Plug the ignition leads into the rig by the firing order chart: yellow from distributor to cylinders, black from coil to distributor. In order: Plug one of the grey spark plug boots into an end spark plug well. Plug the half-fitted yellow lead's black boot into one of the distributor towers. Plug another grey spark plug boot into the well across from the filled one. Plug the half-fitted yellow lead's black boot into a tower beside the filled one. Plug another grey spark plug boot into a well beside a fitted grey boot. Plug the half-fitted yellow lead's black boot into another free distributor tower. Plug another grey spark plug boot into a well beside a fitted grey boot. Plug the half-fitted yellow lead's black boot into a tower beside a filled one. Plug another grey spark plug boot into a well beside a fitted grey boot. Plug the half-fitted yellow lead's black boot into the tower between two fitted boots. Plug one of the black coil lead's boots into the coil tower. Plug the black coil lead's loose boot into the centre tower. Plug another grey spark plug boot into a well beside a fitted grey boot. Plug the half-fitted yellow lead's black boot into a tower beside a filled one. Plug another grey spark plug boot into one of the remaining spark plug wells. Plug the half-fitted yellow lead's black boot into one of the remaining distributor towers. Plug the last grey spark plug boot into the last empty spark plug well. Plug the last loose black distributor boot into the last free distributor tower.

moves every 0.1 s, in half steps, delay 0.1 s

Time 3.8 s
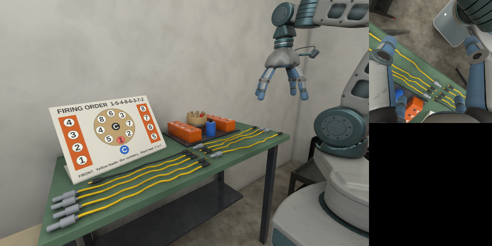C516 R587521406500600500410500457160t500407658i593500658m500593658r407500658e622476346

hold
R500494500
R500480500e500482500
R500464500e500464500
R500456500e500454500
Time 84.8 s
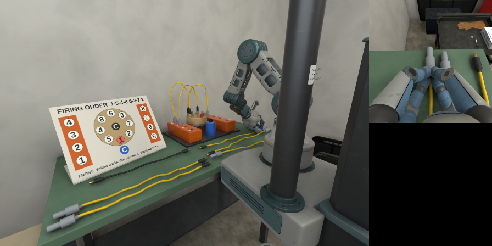C516 R611583491565566539496553416005t500490660i509500661m500514659r487500660e573479438

R499506502
R500502500
R500486500501496512500
R501466498505492522500
R502438496509488533500t500511494i484500491m500486493r514500493e610442403
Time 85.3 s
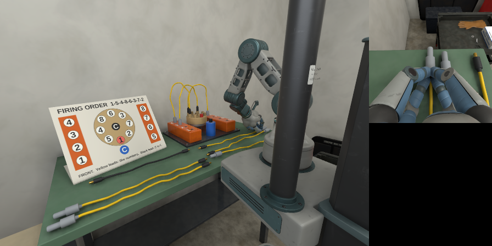C516 R611582491563567539496553416005t500490660i509500661m500514659r486500660e575478436

R499420497509486542500t500512493i482500490m500485492r515500492
R499412497509482553500t500513493i481500489m500484491r516500491
R495412502506478560500t500514493i480500489m500483491r517500491
R492416507502476563500t500515492i479500487m500482490r518500490
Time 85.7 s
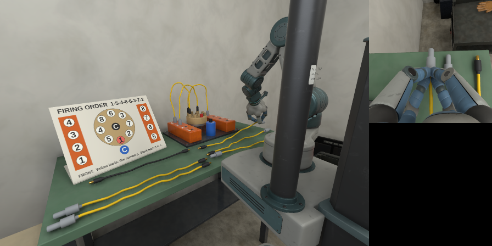C516 R610568490537579549488556418004t500490660i509500661m500514659r487500659e600466413

R488420512500476562500i478500487m500481490r520500490
R480422519495476564500t500516491i477500486m500479489r521500489
R473424525489478563500t500517491i475500485m500478488r522500488
R465430532481482562500t500517490i474500484m500477487r523500486
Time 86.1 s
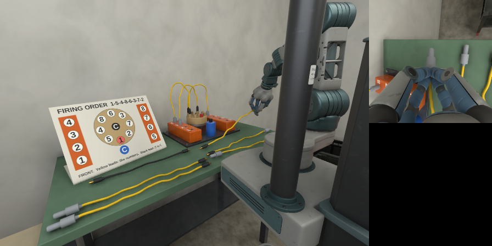C516 R605551493491585551478548415004t500491660i508500661m500513659r487500660e615464395

R453438540472486560500t500518489i473500483m500476486r524500485
R438452549463494556500t500519489i472500482m500475485r525500484
R428468555457504551500t500519489i471500481m500474484r526500484
R418486555454518543500t500520488i470500480m500473483r527500483
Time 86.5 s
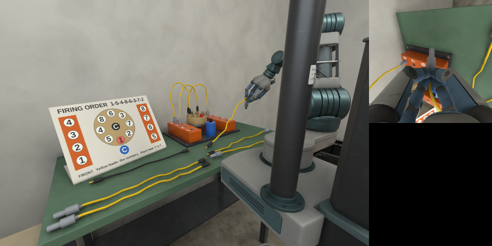C516 R595537500452581534470521407003t500491659i508500661m500513659r487500659e622468413

R414500553454530534500t500521488i469500479m500472483r529500482
R414510549455540526500t500522487i468500478m500471481r530500481
R416518545456546519500i467500477m500470481r531500480
R420524540458550514500t500523486i466500476m500469480r532500479
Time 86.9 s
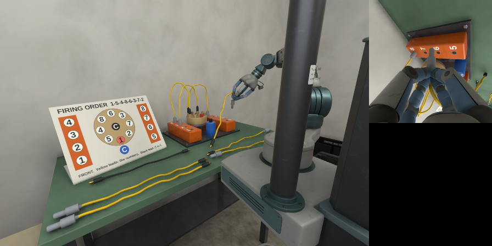C516 R577536511437575519452482414003t500491659i508500661m500513659r487500659e619476436

R421528538461550508500t500524485i465500475m500468479r533500478
R421532534465546504500i464500474m500467478r534500477
R424532531472540503500t500525484i463500473m500466477r535500476
R436526524482526501500t500526483i462500471m500465475r536500474
